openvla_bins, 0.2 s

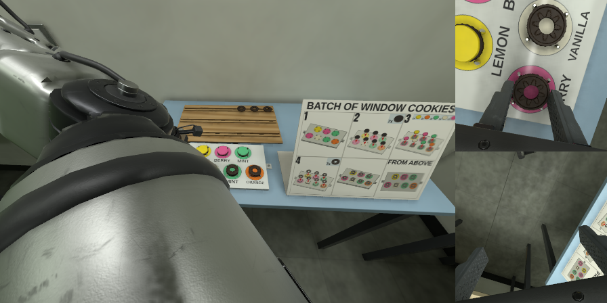R 306 110 37, 0 64 77, -54 -64 54, 110. L -142 46 558, 19 63 75, -4 77 -64, 42. Base. Head 57 50. Camera 500, 0 -64 -77

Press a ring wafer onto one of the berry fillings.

128 128 128 128 128 128 255 128 130 130 128 128 128 89 128 128 128 128 128
